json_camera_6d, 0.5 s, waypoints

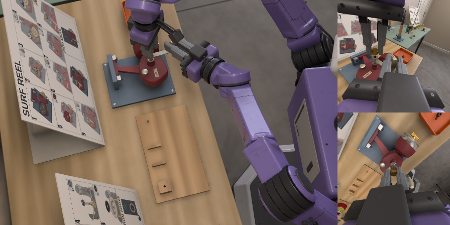R -49 -166 1377, 3 42 91, 41 -83 37, 17. L 9 -179 1392, -73 -52 45, 67 -68 30, 16. Base. Camera 1321, -3 -42 -91
{"right": {"position": [-0.049, -0.166, 1.377], "rotation": [-0.913, -0.359, 0.194, 0.407, -0.835, 0.370], "gripper": 0.017}, "left": {"position": [0.009, -0.179, 1.392], "rotation": [-0.150, -0.519, -0.842, 0.671, -0.678, 0.298], "gripper": 0.016}, "base": [0.000, 0.000, 0.000]}

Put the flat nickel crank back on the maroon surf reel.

{"right": {"position": [-0.050, -0.162, 1.384], "rotation": [-0.913, -0.359, 0.195, 0.407, -0.835, 0.371], "gripper": 0.000}, "left": {"position": [0.009, -0.176, 1.398], "rotation": [-0.151, -0.519, -0.842, 0.671, -0.679, 0.298], "gripper": 0.000}, "base": [0.000, 0.000, 0.000]}
